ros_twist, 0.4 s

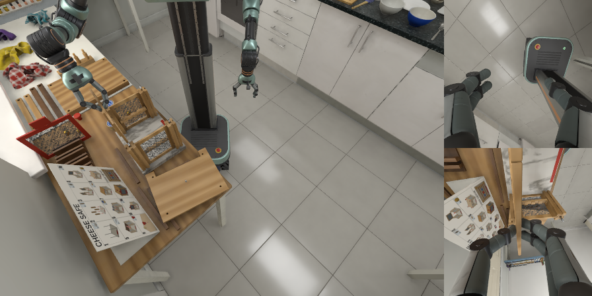R 460 -286 1135, 30 35 -89, -63 77 9, 1, tips 0 -9 145, 12 9 146, -12 10 146. L 114 289 830, 1 0 -100, 0 -100 0, 90, tips 0 54 145, 12 -53 147, -12 -53 147. Base. Camera 1003 168 1734, -51 -1 -86, 1 100 -2

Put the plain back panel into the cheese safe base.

right_twist: {linear: {x: -0.001, y: 0.000, z: -0.144}, angular: {x: 0.00, y: 0.00, z: 0.00}}
right_gripper: {position: 0.000}
right_thumb: {thumb_x: 0.000, thumb_y: 0.000, thumb_z: 0.000}
right_index: {index_x: 0.000, index_y: 0.000, index_z: 0.000}
right_middle: {middle_x: 0.000, middle_y: 0.000, middle_z: 0.000}
left_twist: {linear: {x: 0.000, y: 0.000, z: 0.000}, angular: {x: 0.00, y: 0.00, z: 0.00}}
left_gripper: {position: 0.090}
left_thumb: {thumb_x: 0.000, thumb_y: 0.000, thumb_z: 0.000}
left_index: {index_x: 0.000, index_y: 0.000, index_z: 0.000}
left_middle: {middle_x: 0.000, middle_y: 0.000, middle_z: 0.000}
cmd_vel: {linear: {x: 0.000, y: 0.000}, angular: {z: 0.000}}
